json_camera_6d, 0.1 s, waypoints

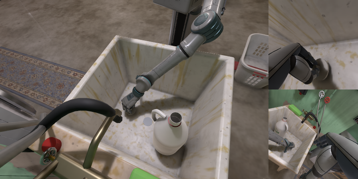R -41 -469 454, 10 55 83, -38 79 -48, 93, tips 15 -10 122, 21 103 119, 4 105 123, -13 105 119, -28 101 98. L -27 108 812, 11 64 76, 93 -33 14, 8, tips 16 -34 120, 21 -57 122, 4 -57 123, -12 -55 120, -28 -56 107. Camera 780, -10 -55 -83
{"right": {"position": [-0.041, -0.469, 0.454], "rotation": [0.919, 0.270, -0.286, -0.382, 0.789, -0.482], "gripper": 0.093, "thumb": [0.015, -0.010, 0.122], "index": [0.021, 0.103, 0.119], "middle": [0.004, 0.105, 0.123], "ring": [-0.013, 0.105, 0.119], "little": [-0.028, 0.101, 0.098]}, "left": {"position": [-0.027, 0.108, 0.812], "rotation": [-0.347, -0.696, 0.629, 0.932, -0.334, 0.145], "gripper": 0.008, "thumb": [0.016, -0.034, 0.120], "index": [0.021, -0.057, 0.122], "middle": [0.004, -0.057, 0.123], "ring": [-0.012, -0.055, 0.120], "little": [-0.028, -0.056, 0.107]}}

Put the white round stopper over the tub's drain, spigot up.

{"right": {"position": [-0.042, -0.469, 0.455], "rotation": [0.919, 0.271, -0.286, -0.382, 0.789, -0.481], "gripper": 0.093, "thumb": [0.015, -0.010, 0.122], "index": [0.021, 0.103, 0.119], "middle": [0.004, 0.105, 0.123], "ring": [-0.013, 0.105, 0.119], "little": [-0.028, 0.101, 0.098]}, "left": {"position": [0.001, 0.136, 0.792], "rotation": [-0.347, -0.690, 0.635, 0.931, -0.337, 0.142], "gripper": 0.000, "thumb": [0.017, -0.046, 0.116], "index": [0.021, -0.050, 0.120], "middle": [0.005, -0.051, 0.121], "ring": [-0.012, -0.052, 0.120], "little": [-0.028, -0.054, 0.107]}}
